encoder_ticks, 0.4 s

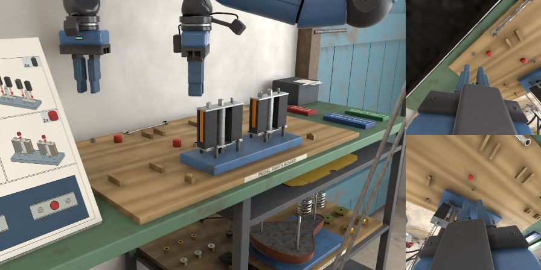R joints -32 26 78 0 -104 -10, 515 52 143, 0 0 -100, 67 -75 0, 20. L joints 0 50 35 0 -85 -52, 695 211 142, 0 0 -100, -80 -61 0, 20. Torso joints 751. Base. Camera -136 627 311, 70 -64 -30, -67 -74 1
1687,2345,2934,2047,866,1934,20,2043,2616,2448,2051,1082,1453,20,751,0,0,2048

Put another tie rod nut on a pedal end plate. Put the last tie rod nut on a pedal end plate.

1687,2345,2944,2047,855,1934,20,2043,2609,2473,2051,1065,1453,20,711,0,0,2048
